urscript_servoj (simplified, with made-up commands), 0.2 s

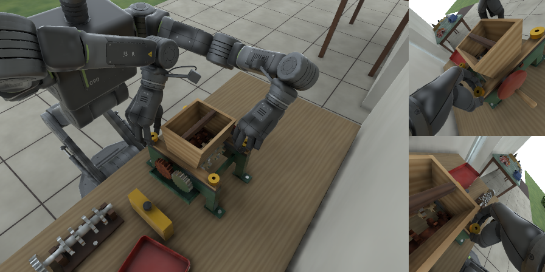R joints 138 9 -112 109 112 -102 162, 403 -73 933, -1 0 -100, 26 -97 0, 21, tips 15 28 125, 24 64 125, 6 64 125, -10 40 66, -21 39 59. L joints 95 11 -51 43 95 -101 -69, 614 72 933, 0 0 -100, 24 97 0, 21, tips 15 -29 124, 24 -66 125, 6 -64 125, -10 -40 66, -21 -39 59. Torso joints 175. Base. Camera 781 -343 1455, -39 53 -76, 78 62 3
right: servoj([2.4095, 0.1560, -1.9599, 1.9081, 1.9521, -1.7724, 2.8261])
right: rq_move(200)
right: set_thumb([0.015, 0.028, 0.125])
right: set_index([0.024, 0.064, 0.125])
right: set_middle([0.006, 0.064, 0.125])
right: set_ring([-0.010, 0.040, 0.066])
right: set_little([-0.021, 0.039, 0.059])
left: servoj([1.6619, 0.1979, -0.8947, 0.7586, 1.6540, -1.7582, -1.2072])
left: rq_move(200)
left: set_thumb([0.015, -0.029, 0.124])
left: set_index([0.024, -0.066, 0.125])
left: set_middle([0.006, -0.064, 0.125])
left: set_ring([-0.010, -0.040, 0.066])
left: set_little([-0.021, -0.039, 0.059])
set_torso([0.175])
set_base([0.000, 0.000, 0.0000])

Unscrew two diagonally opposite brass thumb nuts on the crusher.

right: servoj([2.4105, 0.1567, -1.9598, 1.9098, 1.9519, -1.7736, 2.8274])
right: rq_move(247)
right: set_thumb([0.019, 0.065, 0.108])
right: set_index([0.022, 0.047, 0.119])
right: set_middle([0.005, 0.048, 0.117])
right: set_ring([-0.010, 0.040, 0.063])
right: set_little([-0.021, 0.039, 0.056])
left: servoj([1.6615, 0.1991, -0.8943, 0.7618, 1.6547, -1.7585, -1.2056])
left: rq_move(247)
left: set_thumb([0.019, -0.064, 0.108])
left: set_index([0.021, -0.049, 0.119])
left: set_middle([0.006, -0.049, 0.118])
left: set_ring([-0.010, -0.040, 0.063])
left: set_little([-0.020, -0.039, 0.056])
set_base([0.000, 0.000, 0.0003])
